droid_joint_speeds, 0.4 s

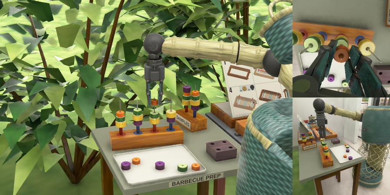R joints 104 9 89 74 103 95 -97, 807 150 201, 0 0 -100, -30 -95 0, 28. Torso joints 567. Camera -918 760 891, 89 -30 -35, -32 -95 -1

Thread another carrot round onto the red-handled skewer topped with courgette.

[-0.07, 0.02, -0.05, 0.05, -0.05, -0.08, 0.02, 0.84, 0.000]
